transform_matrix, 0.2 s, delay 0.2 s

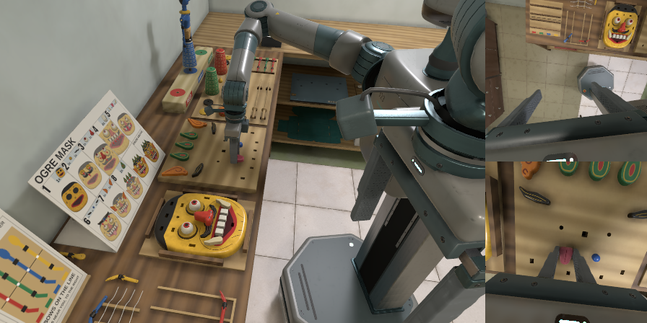R 484 -254 18, 0 0 -100, -26 -96 0, 34. L 377 435 468, 0 0 -100, 0 -100 0, 128. Base. Camera 564 604 795, -9 -73 -68, -99 11 2
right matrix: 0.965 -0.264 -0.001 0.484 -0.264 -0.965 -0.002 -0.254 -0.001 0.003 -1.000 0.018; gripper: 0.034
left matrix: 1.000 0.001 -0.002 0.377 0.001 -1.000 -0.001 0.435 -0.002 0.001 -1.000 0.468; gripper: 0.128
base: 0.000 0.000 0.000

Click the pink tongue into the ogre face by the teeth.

right matrix: 0.965 -0.263 -0.001 0.489 -0.263 -0.965 -0.002 -0.212 0.000 0.002 -1.000 0.063; gripper: 0.025
left matrix: 1.000 0.001 -0.003 0.377 0.001 -1.000 -0.002 0.434 -0.003 0.002 -1.000 0.469
